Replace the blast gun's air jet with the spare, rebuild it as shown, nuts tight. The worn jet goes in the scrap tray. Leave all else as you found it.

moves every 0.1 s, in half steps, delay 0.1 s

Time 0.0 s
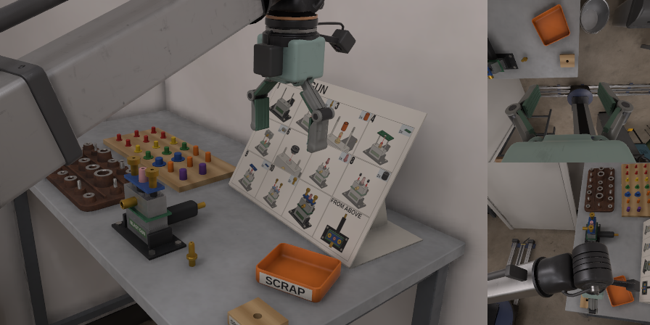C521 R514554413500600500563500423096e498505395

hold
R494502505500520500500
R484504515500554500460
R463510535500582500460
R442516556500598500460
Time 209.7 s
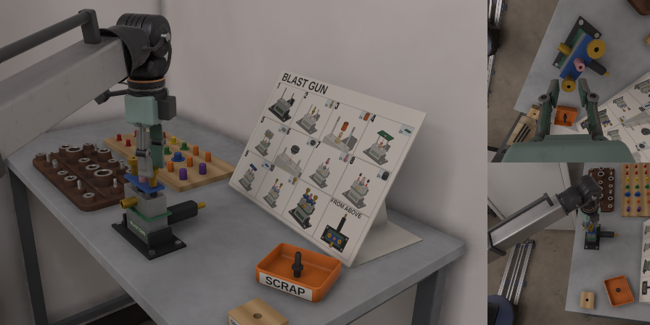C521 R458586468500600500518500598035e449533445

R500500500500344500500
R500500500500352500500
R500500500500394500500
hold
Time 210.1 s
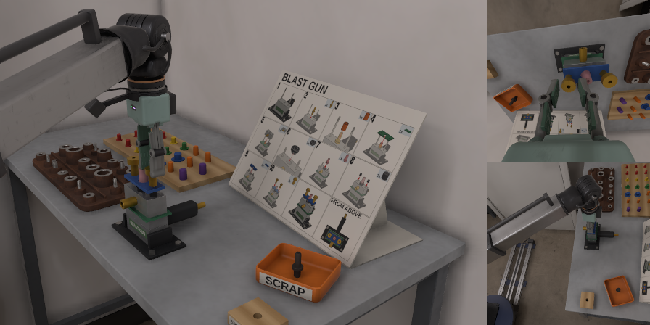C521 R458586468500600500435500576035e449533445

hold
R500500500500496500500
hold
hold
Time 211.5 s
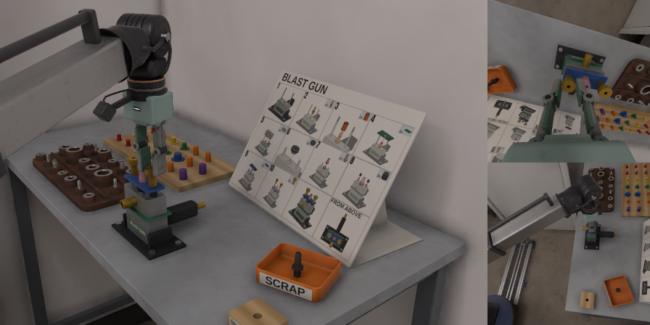C521 R458586468500600500418500557025e449533445

R500500500500644500500
R500500500500652500500
R500500500500654500500
R500500500500654500500
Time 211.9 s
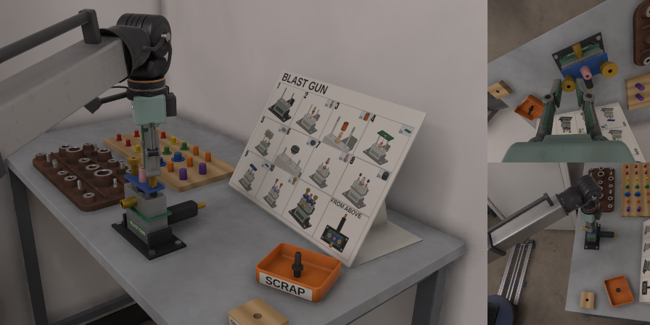C521 R458586468500600500480500598025e449533445

R500500500500654500500
R500500500500654500500
R500500500500654500500
R500500500500656500500
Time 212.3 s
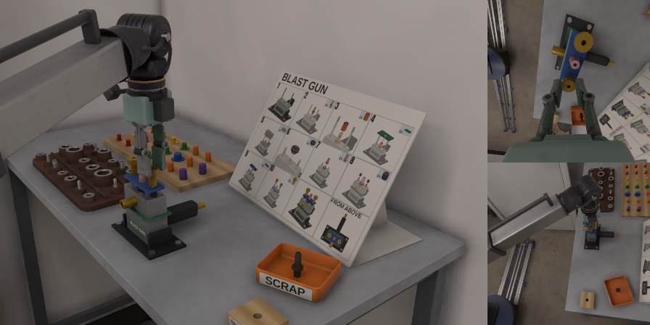C521 R458586468500600500563500577025e449533445

R500500500500656500500
R500500500500656500500
R500500500500654500500
R500500500500654500500
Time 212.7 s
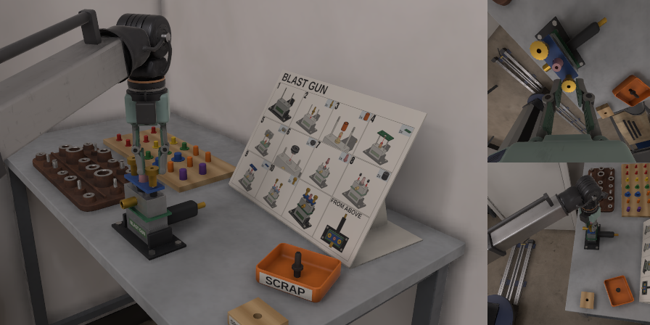C521 R458586468500600500600500510025e449533445

R500502500500654500500
R500502500500654500500
R500502500500654500500
R500502500500654500500
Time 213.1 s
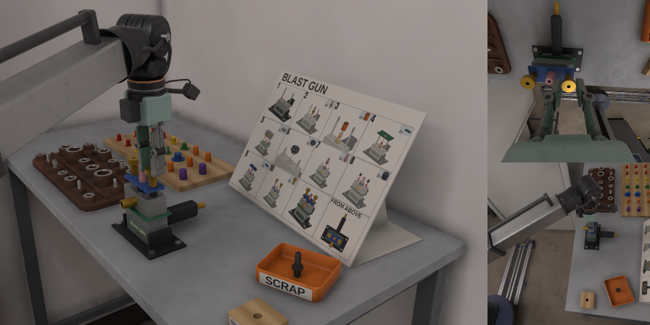C521 R458586468500600500562500422025e449533445

R500502500500656500500
R500502500500656500500
R500502500500654500500
R500502500500654500500
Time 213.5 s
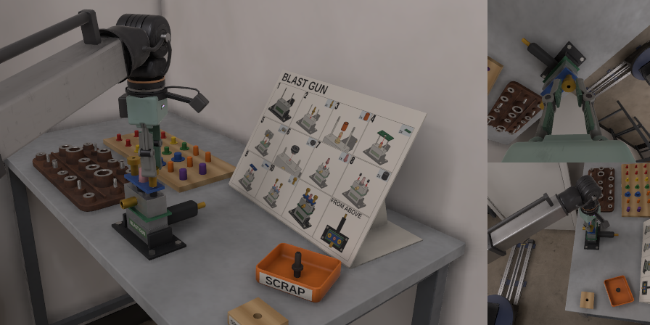C521 R458586468500600500478500403025e449533445

R500502500500654500500
R500502500500656500500
R500502500500654500500
R500502500500628500510
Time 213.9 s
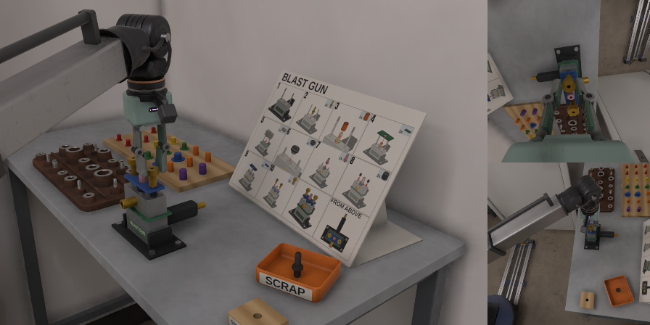C521 R458586468500600500410500456025e449533445

R500502500500580500500
R500500500500536500500
hold
R500498500500476500500
